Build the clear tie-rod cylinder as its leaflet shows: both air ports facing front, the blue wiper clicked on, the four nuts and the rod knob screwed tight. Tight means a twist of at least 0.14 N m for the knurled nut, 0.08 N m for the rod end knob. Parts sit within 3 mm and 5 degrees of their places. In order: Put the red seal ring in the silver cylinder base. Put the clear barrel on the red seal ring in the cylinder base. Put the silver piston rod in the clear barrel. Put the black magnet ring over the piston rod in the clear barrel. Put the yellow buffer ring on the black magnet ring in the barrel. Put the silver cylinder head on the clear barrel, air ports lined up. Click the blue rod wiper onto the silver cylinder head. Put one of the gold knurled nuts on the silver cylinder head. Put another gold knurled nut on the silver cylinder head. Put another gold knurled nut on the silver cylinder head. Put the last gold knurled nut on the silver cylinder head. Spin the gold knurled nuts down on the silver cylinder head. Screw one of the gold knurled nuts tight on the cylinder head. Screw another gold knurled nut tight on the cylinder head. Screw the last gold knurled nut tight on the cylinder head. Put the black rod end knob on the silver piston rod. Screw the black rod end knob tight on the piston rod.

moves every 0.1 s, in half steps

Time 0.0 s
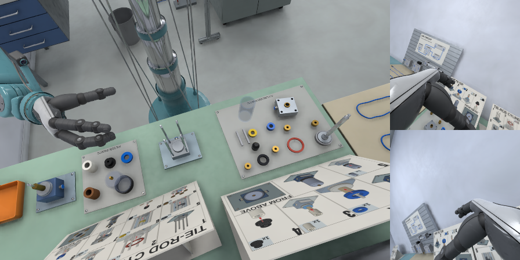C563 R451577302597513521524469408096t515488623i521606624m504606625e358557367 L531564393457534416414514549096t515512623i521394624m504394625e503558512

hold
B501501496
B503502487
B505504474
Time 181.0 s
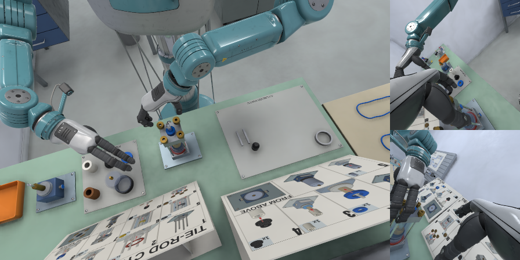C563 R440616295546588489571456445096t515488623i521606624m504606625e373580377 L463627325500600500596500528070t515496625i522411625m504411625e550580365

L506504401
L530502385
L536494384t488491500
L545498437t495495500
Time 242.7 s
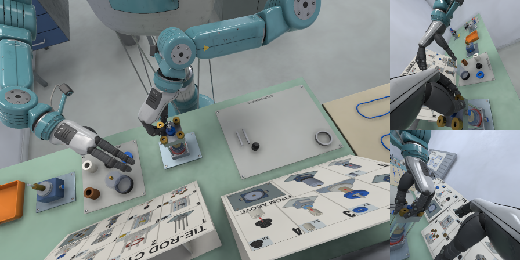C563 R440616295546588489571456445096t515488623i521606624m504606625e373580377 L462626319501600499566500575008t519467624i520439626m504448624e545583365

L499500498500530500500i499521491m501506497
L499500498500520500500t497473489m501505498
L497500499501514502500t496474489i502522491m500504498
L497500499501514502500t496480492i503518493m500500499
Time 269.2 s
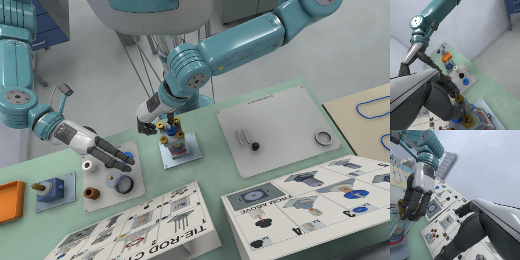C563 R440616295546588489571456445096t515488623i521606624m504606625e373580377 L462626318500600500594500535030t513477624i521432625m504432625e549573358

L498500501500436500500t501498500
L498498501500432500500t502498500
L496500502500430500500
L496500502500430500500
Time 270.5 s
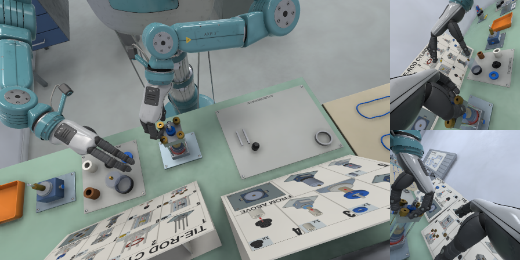C563 R439616295546588489571456445096t515488623i521606624m504606625e373580377 L461626319500600500528500596027t515475624i521432625m505432625e536589368

Lt500496500i500505500m499504500
hold
Li500505500m500505500
Lt500497500i500505500m500505500
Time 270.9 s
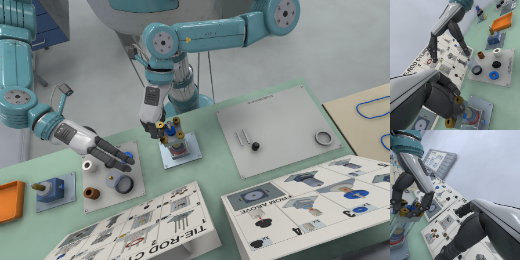C563 R440616295546588489571456445096t515488623i521606624m504606625e373580377 L461626319500600500528500596019t515471624i521437625m504436625e536588368

Lt500497500i500505500m500505500
Lt500497500i500505500m500505500
Lt500502500i500501500m500505500
Lm500505500
Lt500498500i500503499m500500499
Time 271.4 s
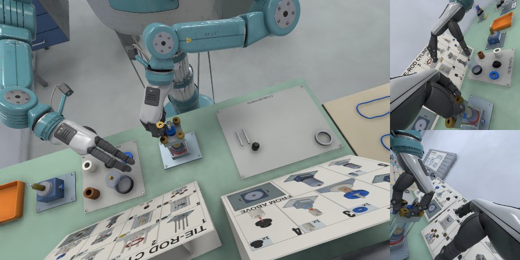C563 R440616295546588489571456445096t515488623i521606624m504606625e373580377 L462626319500600500527500596015t515472624i521440626m504443626e536588368

Lt501487497i499510497m500503498
Lt502478494i499516495m500505497
Lt502482494i499514495
Lt502480493i499515494m501506497
hold
Li499515494
Lt501478492i499517493m500506497
Lt502475490i499519492m500507497
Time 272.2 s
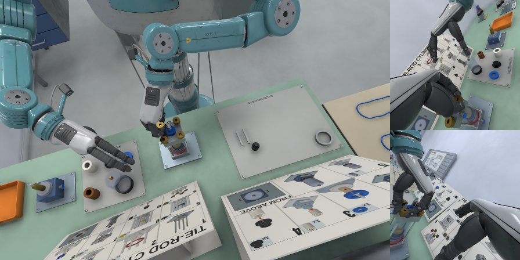C563 R440616295546588489571456445096t515488623i521606624m504606625e373580377 L462626319500600500527500596011t516468624i521441626m504443624e536589368

L500500500500502500500t502473489i499521491m500508496
L500500500500516500500
L500500500500532500500i495519491
L501500497500540500500t502473488i492512494m501510496
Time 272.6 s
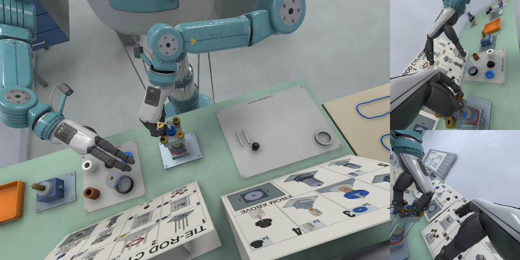C563 R440616295546588489571456445096t515488623i521606624m504606625e373580377 L461626320500600500541500591006t517465623i523446624m503441625e539587368

L501500497500542500500
L508500494499540498500t501476490i498517492m502514494
L506500495500540500500
L504500496500542500500t497477490i495515493
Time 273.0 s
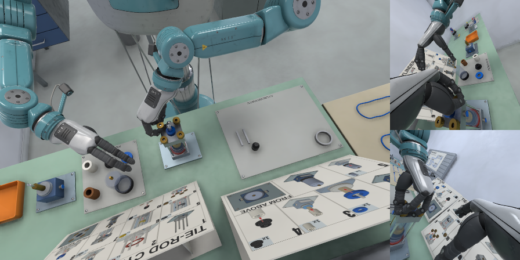C563 R440616295546588489571456445096t515488623i521606624m504606625e373580377 L461626320500600500566500575000t521461622i525454622m503441625e544583365

L504500494500542500500t495478490i495502499m502514493e524468477
L504500494500540500500i496505497
L510500488499540498500t495482492i499509496m502518492
L510500488500540500500
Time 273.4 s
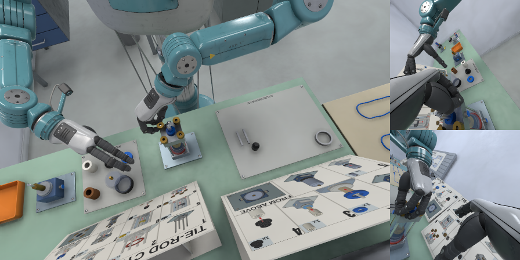C563 R439616295546588489571456445096t515488623i521606624m504606625e373580377 L460626320500600501585500552000t521458621i519452622m504441626e547577361

L509498487500540500500t494483492
L513500487497540499500t498481491i501513494m500513494
L513500487497536499500
L513500487497522499500
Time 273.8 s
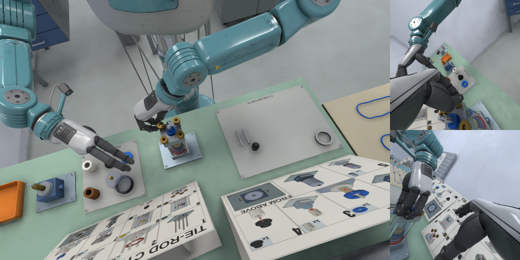C563 R439616295546588489571456445096t515488623i521606624m504606625e373580377 L460626320499600500596501528000t524454620i519450624m504444625e548573357

L512500487499508498500i500516492
Lm501512495
Lt494485493
Lt493485493
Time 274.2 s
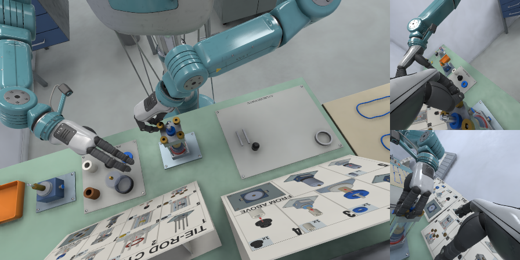C563 R439616295546588489571456445096t515488623i521606624m504606625e373580377 L460626319499600500597500526000t527452620i523449625m504446625e548572356

L503500501500500500500
Lt492484493i497518492m501510495
Lm501510495
Li497520491m501510495
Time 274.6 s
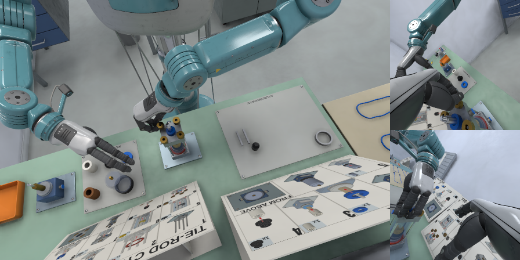C563 R439616295546588489571456445096t515488623i521606624m504606625e373580377 L460626319499600500597501526000t526451620i519447625m504447625e548572356

Lt493485492i500521490
Lm501510495
Lt493484492
Lt494485492
Lt493490495i499517492m500507496
Lt493505501i500502498m499496499
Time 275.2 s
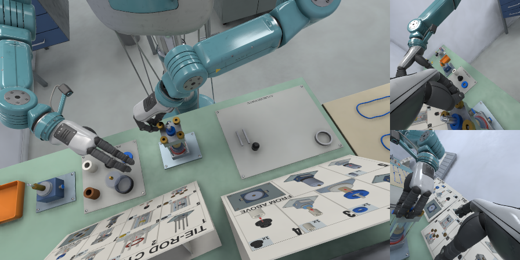C563 R439616295546588489571456445096t515488623i521606624m504606625e373580377 L460626319499600500597501526000t528453620i524447626m504447625e547572356

Lt490519504i500487501m500490500
Lt490521504i498485501m500485501
Lt490519504i500488500m500487501
Lt491514502i499494499m500493500
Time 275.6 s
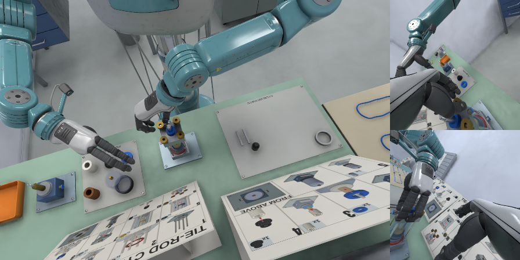C563 R440616295546588489571456445096t515488623i521606624m504606625e373580377 L460626320499600500597500526025t518472624i522434626m504432626e548572356

Lt494506500
Lt498501500m500501500
hold
Lt501498500
hold
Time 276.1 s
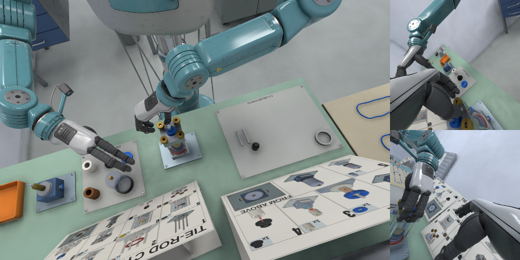C563 R440616295546588489571456445096t515488623i521606624m504606625e373580377 L460626319499600500597500526028t515475624i521432625m504432625e548572356

hold
L503500496500494500500
L506502495499484498500
L507502496499470498500
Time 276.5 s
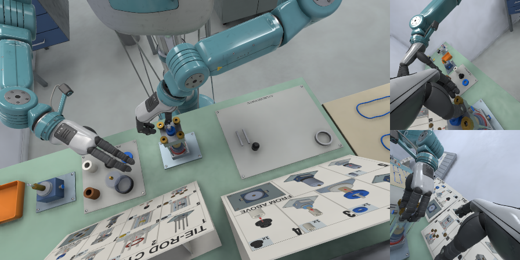C563 R440616295546588489571456445096t515488623i521606624m504606625e373580377 L461626319500600500594500534027t515474624i521432625m504432625e548573357

L504500498500456500500
L502500499500446500500
L500500500500440500500
L501500502500436500500
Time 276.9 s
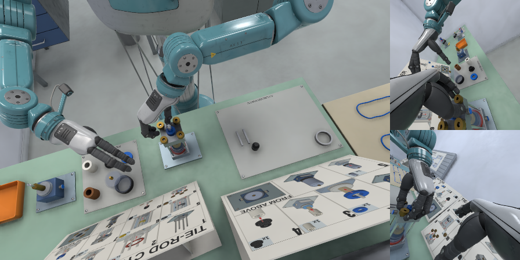C563 R440616295546588489571456445096t515488623i521606624m504606625e373580377 L462626319500600501574500567027t515474624i521432625m504432625e548578362

L500498500498436501500
L500498500497442499500
L500500500499448498500
L500500500500462500500
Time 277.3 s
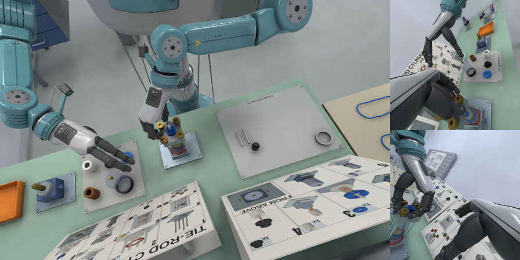C563 R440616295546588489571456445096t515488623i521606624m504606625e373580377 L462626319500600500542500591027t515474624i521432625m504432625e541585367

L500500500500476500500
L501500502500486500500
hold
L500502500
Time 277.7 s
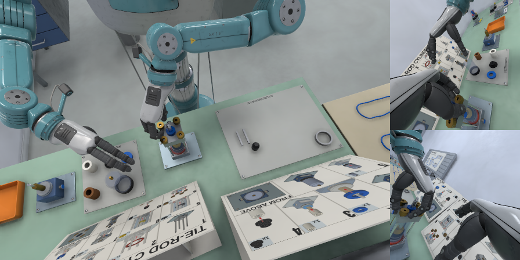C563 R439616295546588489571456445096t515488623i521606624m504606625e373580377 L462626319500600500534500594027t515474624i521432625m504432626e539587368

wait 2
Lt500499500i500501500m500502500
Lt500495500i500505500m500505500
Lm500505500
Lt500495500i500505500m500506500
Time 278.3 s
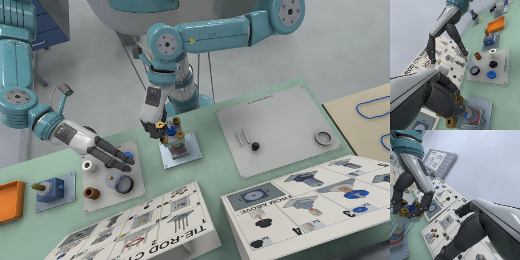C563 R440616295546588489571456445096t515488623i521606624m504606625e373580377 L462626319500600500534500594019t515470624i521436625m504437626e539587368

Lt500496500i500505500m500506500
Lt500496500i500505500m500506500
Lt500501500i500501500m500506500
L500500500m500506500
Lt501490497i500507498m500503498
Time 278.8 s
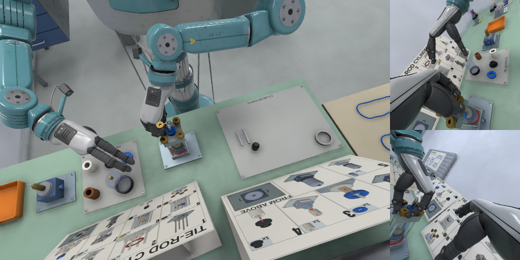C563 R440616295546588489571456445096t515488623i521606624m504606625e373580377 L462626319500600500534500594014t515470625i521438626m504444627e539587368

Lt502479494i499513496m500504497
Lt502481494m500504496
Lt502480493i499514495m500506497
Lt503480493i499516494
hold
Lm501504498
hold
L500500500500506500500
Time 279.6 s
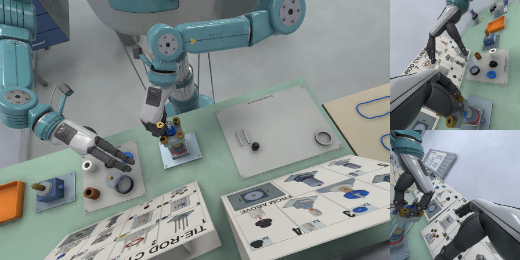C563 R440616295546588489571456445096t515488623i521606624m504606625e373580377 L462626319500600500534500594009t514466624i521440626m504445624e539587368

L499500498500520500500
L497500499499534498500
L497500499500540500500t503479492i499516494m500503499
L497500499500540500500t503476491i499518493m500503499
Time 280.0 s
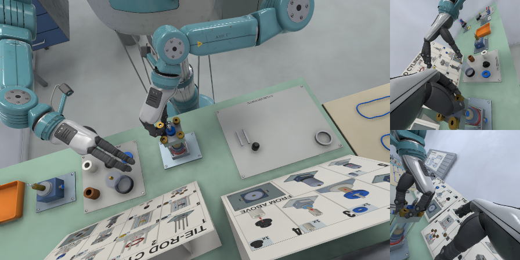C563 R440616295546588489571456445096t515488623i521606624m504606625e373580377 L462626319500600500552500586009t517467624i521439626m505446624e543584366

L497500499500542500500t502473489i499520492m500503499
L496500500500542500500t501471488i498521491
L496500502503542501500
L496500502503538501500t498472487i499522490e513472478
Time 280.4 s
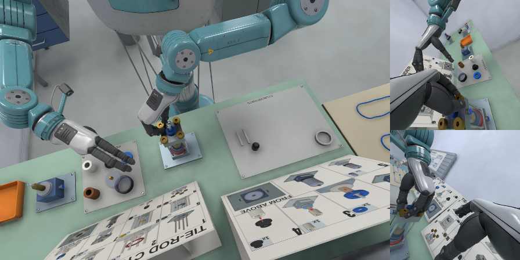C563 R440616295546588489571456445096t515488623i521606624m504606625e373580377 L462626318500600500574500567008t519466624i518439625m504448624e547579363

L496500502500528500500
L496500502500520500500
L496500502500516500500t495473488m500501499
L495500503501514502500
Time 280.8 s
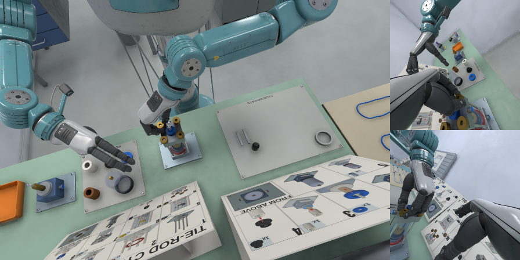C563 R440616295546588489571456445096t515488623i521606624m504606625e373580377 L462626318500600500584500554007t521465624i520438626m504448623e549576360

L498500501500498500500t493473488i500524490m500499500
hold
hold
Lt493473488m500501500
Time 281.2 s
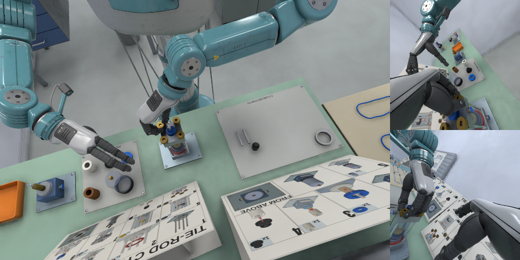C563 R440616295546588489571456445096t515488623i521606624m504606625e373580377 L462626318500600500583500555008t520465624i518438626m504447624e549576360

hold
Lt497479492i502521492
L501500497t497492498i501508498
Lt501500500i499500500m500499500
Lt500501500i497498500m500498500
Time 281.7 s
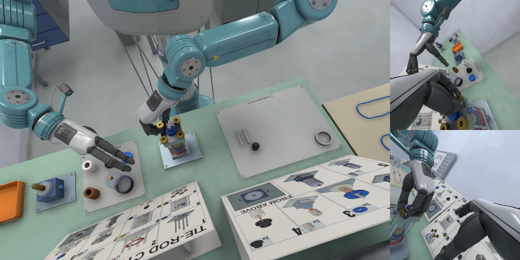C563 R440616295546588489571456445096t515488623i521606624m504606625e373580377 L462626318500600500583500555010t520467624i520438626m504447624e549576360

Lt499501500i499498500m500497500
Lt499501500i499498500m500497500
Lt498504499i500495499m500493500
Lt496507500i501494500m500489501
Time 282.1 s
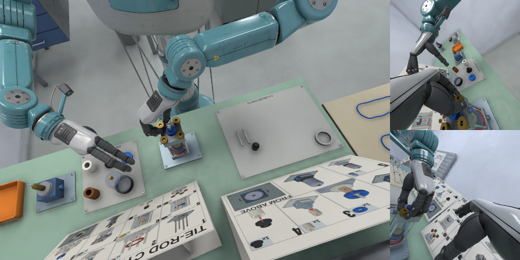C563 R440616295546588489571456445096t515488623i521606624m504606625e373580377 L462626318500600500584500555016t520469624i518435626m504443624e549576360

Lt495507500i502497500
Lt497503500i502500500m500494501
Lt498500500
Lm500499500
Li501500500m500499500
Li501500500
